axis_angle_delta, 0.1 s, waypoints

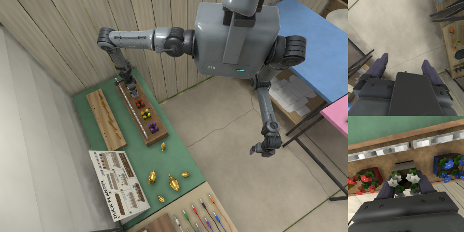R -50 -624 902, 1 1 -100, -77 -63 -1, 57. L 300 300 897, 0 0 -100, 0 -100 0, 94. Base. Camera 731 -94 2117, -45 -13 -89, -17 98 -6

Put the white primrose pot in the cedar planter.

right position: 0.0 0.0 -1.7; rotation: -0.74 0.63 0.24 0.6; gripper: 4.7
left position: 0.0 0.0 0.0
base: 0.0 0.0 0.0
